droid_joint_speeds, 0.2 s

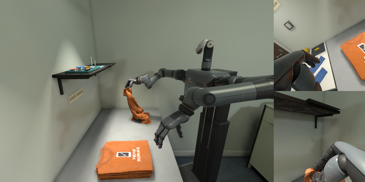R joints 21 88 -33 127 14 -82 139, 590 -401 385, 67 -6 -74, 25 -92 31, 3, tips 17 29 124, 24 48 124, 6 49 125, -13 48 121. L joints 72 106 -75 106 -87 47 -159, 544 359 352, -1 0 -100, -100 0 1, 96, tips 17 13 122, 29 -106 123, 6 -107 125, -18 -107 121. Torso joints 759. Base. Camera 808 785 722, -26 -92 -29, -96 27 -2

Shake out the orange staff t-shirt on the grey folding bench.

[0.03, 0.01, 0.02, -0.01, -0.15, 0.10, 0.03, 1.00, 0.000, 0.000, 0.000, 0.000, 0.000, 0.000, 0.000, 0.000, 0.000, 0.000, 0.000, 0.000, 0.00, 0.00, 0.00, 0.00, -0.01, -0.01, 0.01, 0.00, 0.000, 0.000, 0.000, 0.000, 0.000, 0.000, 0.000, 0.000, 0.000, 0.000, 0.000, 0.000, 0.004, 0.000, 0.000, 0.00]
